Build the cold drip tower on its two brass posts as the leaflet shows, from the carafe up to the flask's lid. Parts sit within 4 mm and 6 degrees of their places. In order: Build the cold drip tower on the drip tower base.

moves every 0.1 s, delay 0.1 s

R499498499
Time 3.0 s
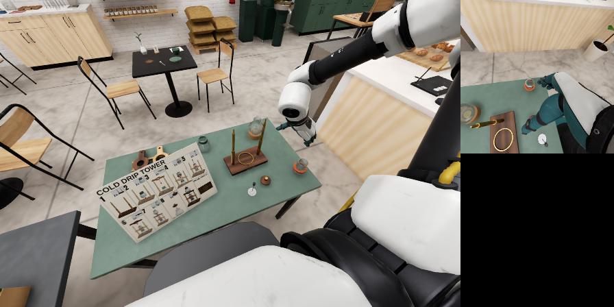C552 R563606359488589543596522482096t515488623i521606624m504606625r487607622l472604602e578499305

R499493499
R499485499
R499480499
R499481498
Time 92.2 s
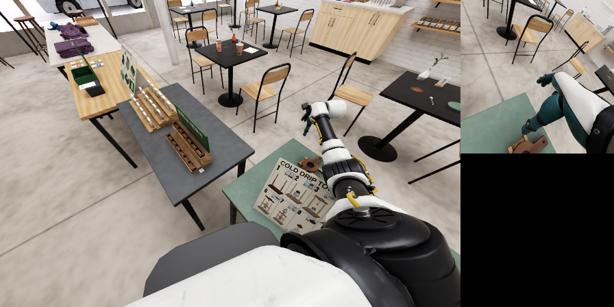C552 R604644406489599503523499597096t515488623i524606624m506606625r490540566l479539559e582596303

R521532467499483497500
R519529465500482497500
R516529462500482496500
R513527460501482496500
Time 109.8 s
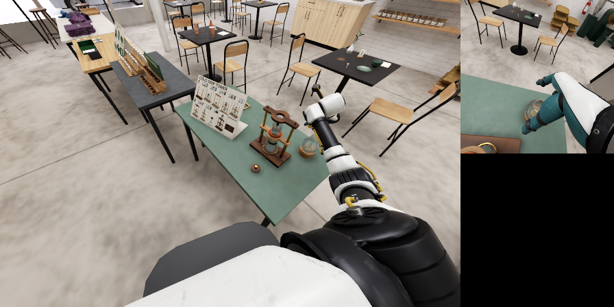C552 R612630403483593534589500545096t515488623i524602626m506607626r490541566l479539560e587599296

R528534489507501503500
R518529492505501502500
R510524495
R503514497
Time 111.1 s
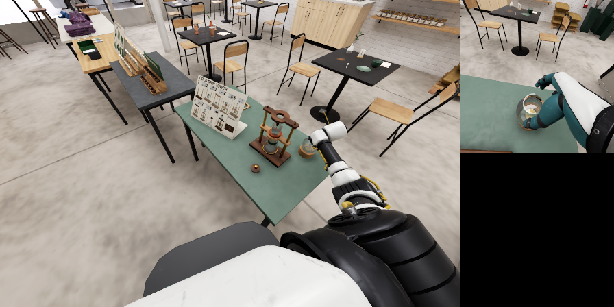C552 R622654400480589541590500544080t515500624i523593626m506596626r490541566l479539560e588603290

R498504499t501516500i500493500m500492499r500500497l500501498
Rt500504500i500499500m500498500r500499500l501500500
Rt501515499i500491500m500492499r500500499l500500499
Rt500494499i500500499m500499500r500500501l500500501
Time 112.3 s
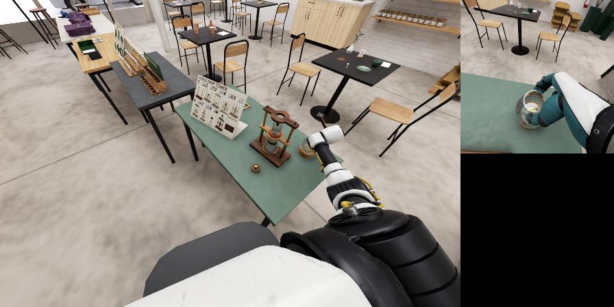C552 R622658400480589541590500544051t515511624i524577626m506576625r490540566l478539559e586604291

Rt500501500i500499500m500499500
Rt500509500i500494500m500497499r500500499l501500499
Rt501521497i499488498m500492497r500500497l501500497
Rt502531493i499484497m500486495
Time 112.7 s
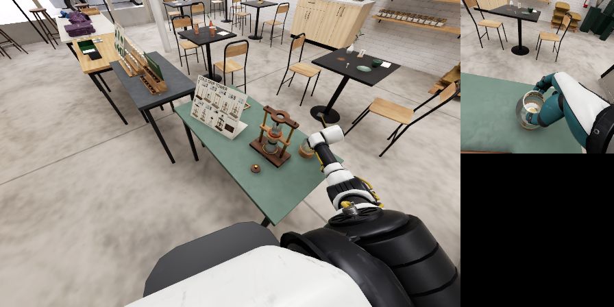C552 R622658400480589541590500544048t515512625i524577626m506575626r490540566l479539559e586604291

R499491498t502531493m499485495r500500497
R500480498t502532492i498482496m499483495r500500497l500500498
R499464499l501500498
R496452499500499500500t503532492r500500497l501501498
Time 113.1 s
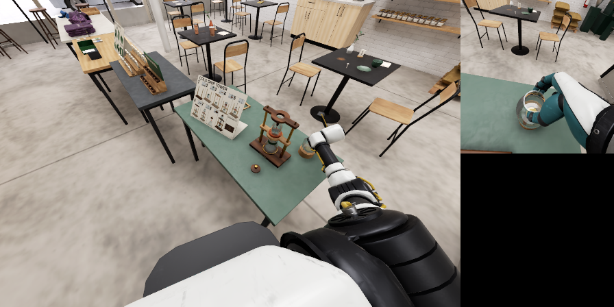C552 R622655399480589541590500544044t515515624i524575625m506574625r490540562l479539556e588603290

R490444501500498500500r500500497l500501498
R483445502500497500500
R477448504500496500500r499501497l500500498
R475449505500496500500
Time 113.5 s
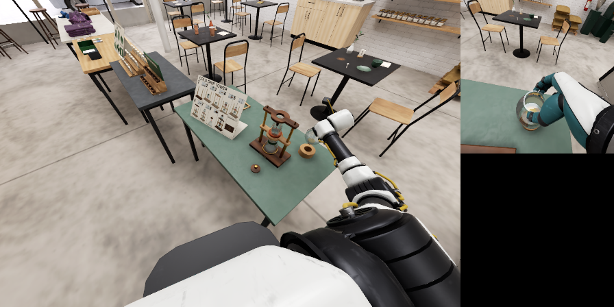C552 R619636400479589541589500546044t515515625i523575625m506573625r491540559l479540553e596597287

R474448505500496500500l500501498
R473449503500497500500
R472449501500497500500r500502499
R472451500
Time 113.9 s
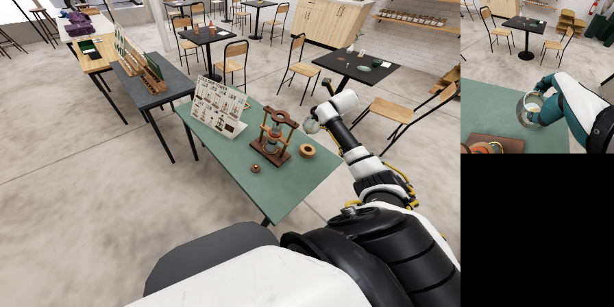C552 R609616402478589540587499550044t515515625i523575625m506573625r490541557l478541551e598592290

R470451499500498501500
R467453498500498501500
R463457498500497500500
R460460498500497500500
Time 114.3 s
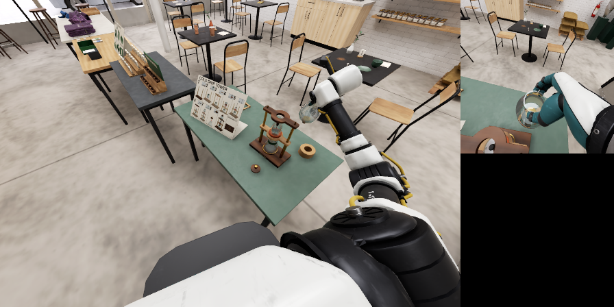C552 R597598402476589540585500552044t515515625i523575625m506573625r490543556l478541551e595590296

R456464499500497500500
R453469500500497500500
R452478501500497500500
R454487501500496500500
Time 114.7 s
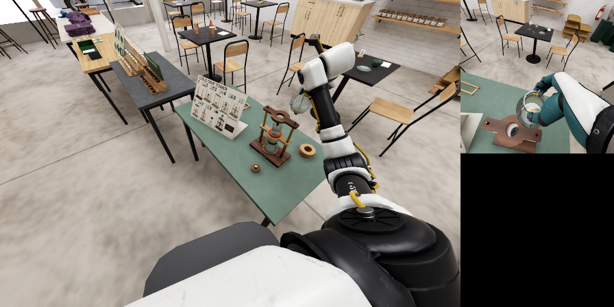C552 R580584402474589539583500555044t515515625i523575625m506573625r490543556l478541551e580593307

R464498500
R477507499500498500500
R489509499
hold
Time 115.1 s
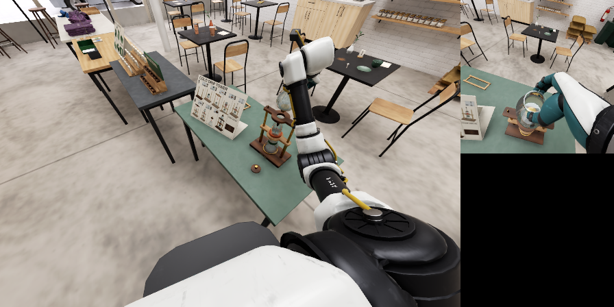C552 R566583403473589538581500558044t515515625i523575625m506573625r490543556l478541551e565597312

R499500498
hold
hold
hold
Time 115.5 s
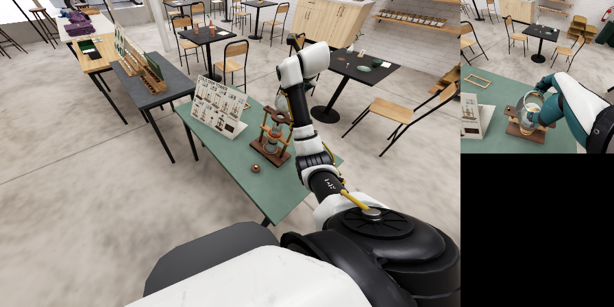C552 R565585403473589537581500559044t515515625i523575625m506573625r490543556l478541551e564598312

hold
R500498499
R500501499
R499503499499500500500
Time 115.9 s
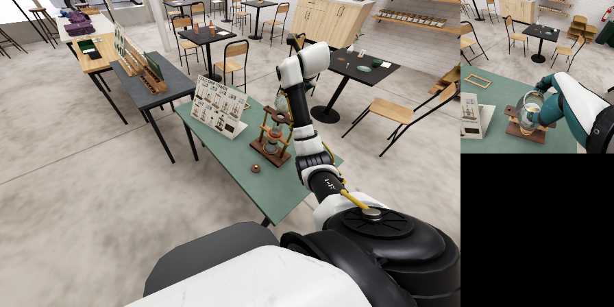C552 R565585403473589537581500559044t515515625i523575625m506573625r490543556l478541551e564598312

R499504499
R499503499
R500503499
R500503499500500500500
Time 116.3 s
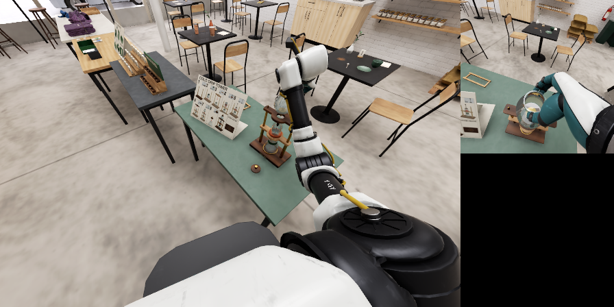C552 R565587403473589537581501559044t515515625i523575625m506573625r490543556l478541551e564599311

R500504499499500500500
R499504499
R499504499
R499504499
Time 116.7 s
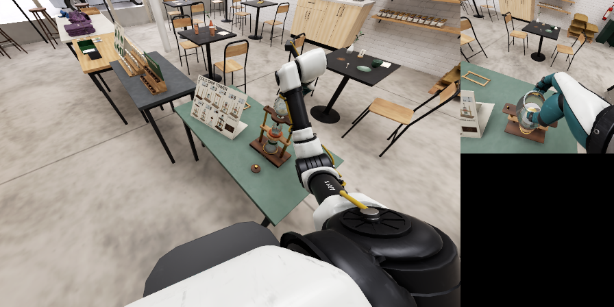C552 R565590403473589536581501559044t515515625i523575625m506573625r490543556l478541551e564600311

R499503498
R499503498
R499503498
R499504499
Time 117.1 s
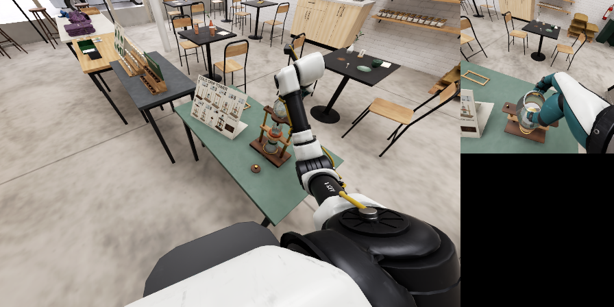C552 R565592403473589536581501559044t515515625i523575625m506573625r490543556l478541551e565601309

R499503499
R499504498
R499503498
R499503498
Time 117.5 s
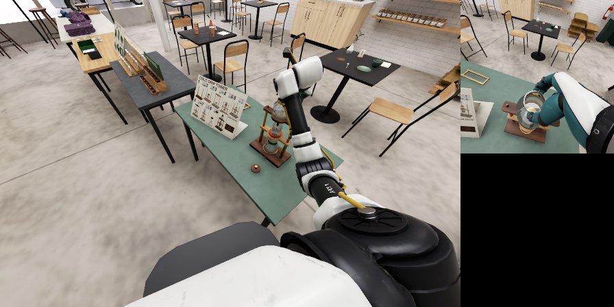C552 R565595403473589536581501559044t515515625i523575625m506573625r490543556l478541551e565602308

R500502499
Rt504532491l500501500
hold
R499499498
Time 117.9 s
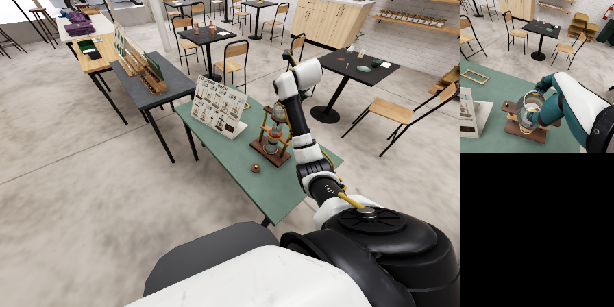C552 R565596404473589536581501559044t515515624i523575625m506573625r490543556l478542551e565603308

hold
Rt502523496i499488498m500489497
Rt501507499i500496499m500497499
Rt500499500i500501500m500501500
R499499499t500497500i500504500m500503500
Rt500496500i500505500m500506500
Rt500487500i500516500m500518500r500499502l500500503
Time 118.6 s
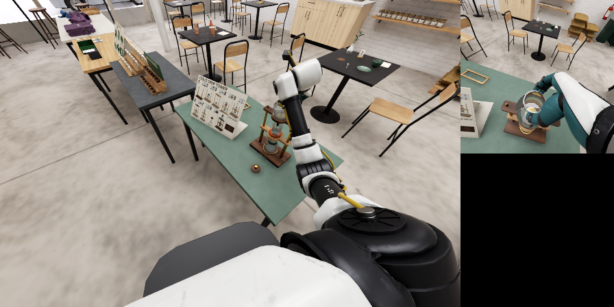C552 R565596404473589536581501559049t515512624i524577625m506575625r490543556l478542551e565603308

Rt500490500i500513500m500515500r500498506l501498505
Rt500494500i500508500m500509500r500499504l501497506
Rr500497504l500499503
Rt500501500r500498503l500500502
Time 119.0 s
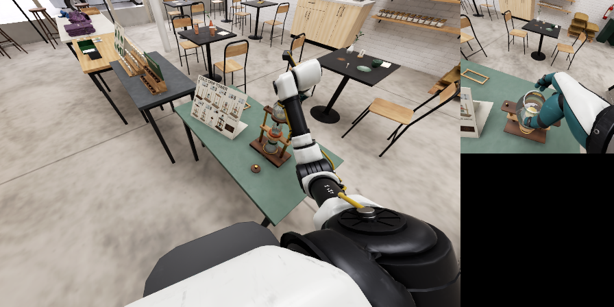C552 R565597404473589536581501559073t515502624i524590626m506590625r490541560l478541555e565603308

R499496498r500498503l500500502
R499488498r500500502
R500481498r500500502
R500478498r500501501l501500501
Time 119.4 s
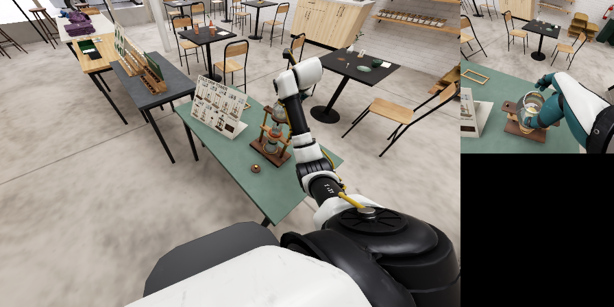C552 R565594403473589536581501559073t515503624i524590626m506590625r490539564l478540558e565602308

R499482498r500501501
R499489499r500501501l501499501
R499495499
hold
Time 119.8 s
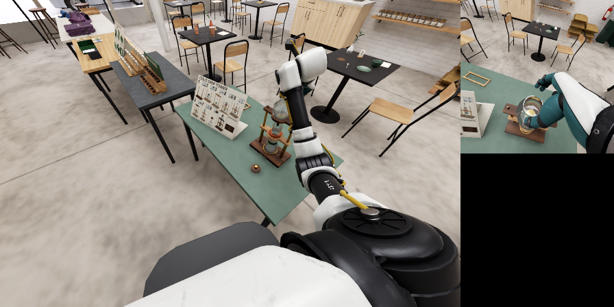C552 R565589403473589536581501559073t515503624i524590626m506590625r490540565l479539560e564599311

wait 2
Rt500498500i499503500m500493498
Rt500494500i496508500m499473489
Rt500489500i494512499m499460471
Rt500487499i493512498m500463459
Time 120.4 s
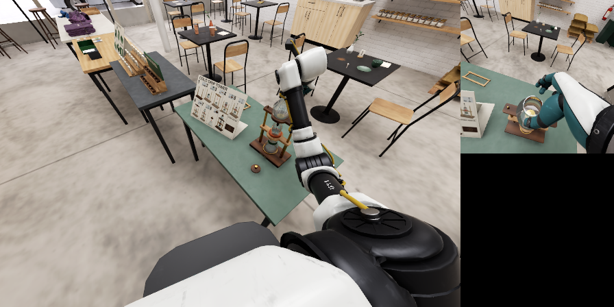C552 R565589403473589536581501559070t515499624i521596626m505572619r490540566l479539560e564599311

Rm501480462
hold
Ri499500500
Rm500500497
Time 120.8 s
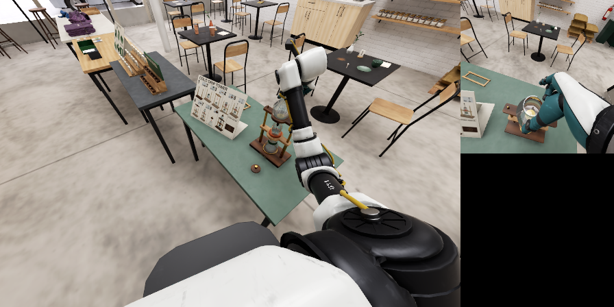C552 R565589403473589536581501559072t515488623i516606624m506544576r490540566l479539560e564599311

R500498496t500511501i500493502
R504501486500502500500t500516502i500488502m500500499
R509505473500504500500t500515501
R511511459500505499500t500512500i500488500
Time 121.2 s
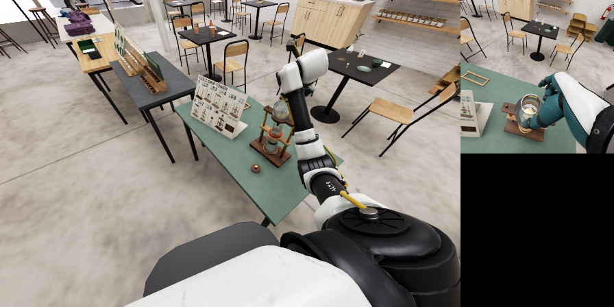C552 R566590400473589536582501557055t515500625i515596626m506544575r490540566l479539560e566600310

R508517450500504499500t500510500i500490500
R499525449t500512500i500490500
R489531454499499500500t500505500i500489500
R478536462498495500500t500503500i500491500
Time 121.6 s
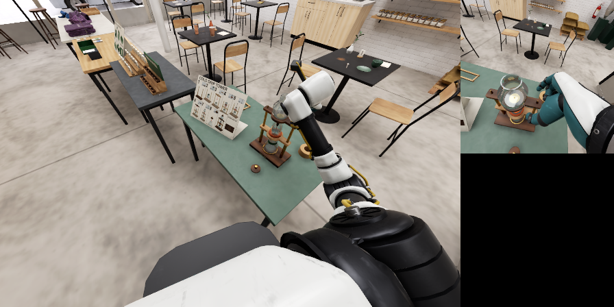C552 R568598382476589538585500553036t515513625i515584626m506544574r490540566l479539560e584604294

R471539468498493500500t500502500i500496500
R466541475499490500500i500498500
R465543479499489499500t500503500
R467545483499487499500t500505499i500492499m500500499l500500499
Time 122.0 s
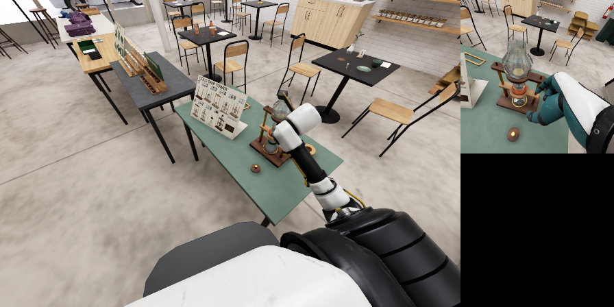C552 R557614370473590534578501562030t515516625i516577626m506544574r490540566l479539560e583613279

R469547486499486499500t500501500i500498500m501500500l500501500
R474549490500483499500i500501500
R479552494500481500500
R484552499500480500500
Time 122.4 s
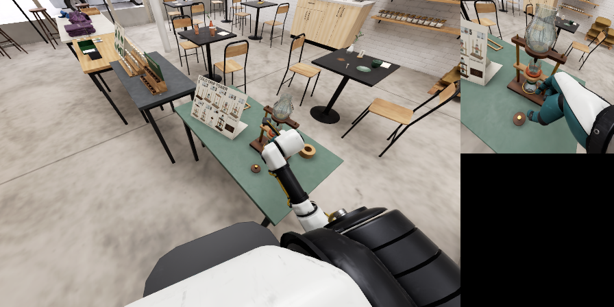C552 R546634365468591526563500577027t515517625i516575626m507544574r490540566l479540560e570625265

R488552505500481499500m499500500l500499500
R490553509500480499500
R491552511500481500500
R493548511500484500500
